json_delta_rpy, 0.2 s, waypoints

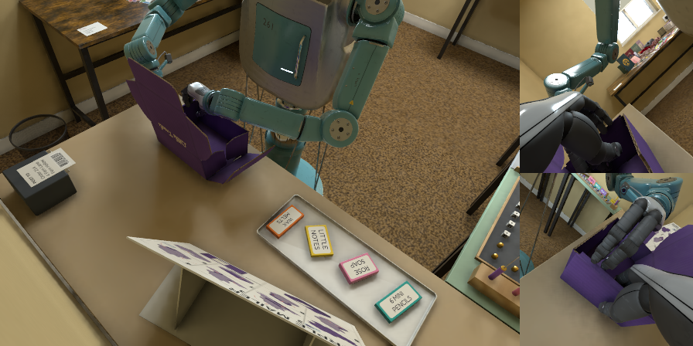R 440 -143 30, 1 0 -100, 12 99 1, 4, tips 15 51 121, 21 69 124, 4 71 123. L 384 -99 82, -4 -42 -90, 6 90 -43, 30, tips 15 -26 124, 22 -74 126, 5 -67 125. Base. Camera 924 573 790, -52 -39 -76, -66 74 8

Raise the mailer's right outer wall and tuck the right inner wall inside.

{"right": {"position": {"x": -0.7, "y": 0.9, "z": -5.2}, "rotation": {"roll": -0.5, "pitch": 0.5, "yaw": -0.3}, "grip": 0.00, "thumb": {"thumb_x": 4.0, "thumb_y": 19.9, "thumb_z": -9.9}, "index": {"index_x": -0.3, "index_y": -13.5, "index_z": -3.2}, "middle": {"middle_x": 0.8, "middle_y": -5.5, "middle_z": -1.2}}, "left": {"position": {"x": 0.2, "y": 4.1, "z": -21.8}, "rotation": {"roll": 3.5, "pitch": -0.1, "yaw": -0.1}, "grip": 0.10, "thumb": {"thumb_x": -1.0, "thumb_y": 1.6, "thumb_z": 0.1}, "index": {"index_x": -1.4, "index_y": 29.8, "index_z": -8.0}, "middle": {"middle_x": 0.3, "middle_y": 0.3, "middle_z": 1.2}}, "base": {"forward": 0.1, "left": -0.3, "turn_left": 0.0}}
